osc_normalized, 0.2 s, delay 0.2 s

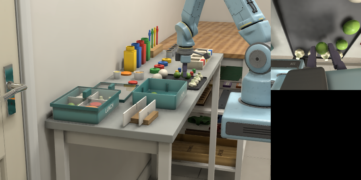R 387 -194 47, 0 1 -100, 24 -97 -1, 30. Base. Camera 54 1686 516, 27 -92 -28, -96 -28 0

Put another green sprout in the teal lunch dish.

[0.068, 0.222, 0.049, -0.003, 0.009, -0.037, 0.16, 0.000, 0.000, 0.000]
